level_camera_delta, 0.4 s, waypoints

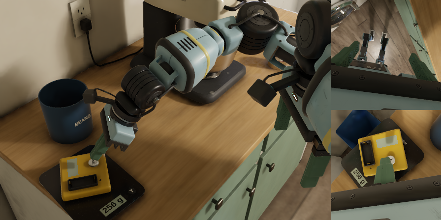R -162 635 587, -55 82 -14, -25 0 97, 0. L 200 420 398, 0 100 0, -9 0 100, 110. Camera 723, 0 65 76, 100 0 0

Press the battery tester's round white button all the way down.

R490510506500500500500 L500500500
